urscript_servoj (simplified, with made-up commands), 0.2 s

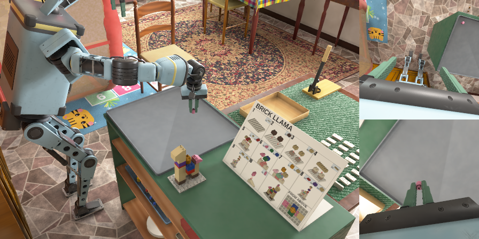R joints -42 112 49 74 104 -75 118, 496 -579 129, 0 0 -100, -89 47 0, 14. L joints 133 10 -68 85 108 -115 82, 431 16 417, 0 0 -100, 0 -100 0, 110. Torso joints 432. Base. Camera -220 -1573 1036, 43 66 -62, 84 -54 0
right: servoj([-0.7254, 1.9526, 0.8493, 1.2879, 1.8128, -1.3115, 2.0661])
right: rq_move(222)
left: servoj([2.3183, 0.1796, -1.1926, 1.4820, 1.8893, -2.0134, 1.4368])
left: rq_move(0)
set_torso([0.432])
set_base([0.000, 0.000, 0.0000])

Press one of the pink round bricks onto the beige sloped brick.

right: servoj([-0.6260, 1.8444, 0.8248, 1.3074, 1.7638, -1.3819, 2.1619])
right: rq_move(255)
set_base([0.000, 0.000, 0.0003])
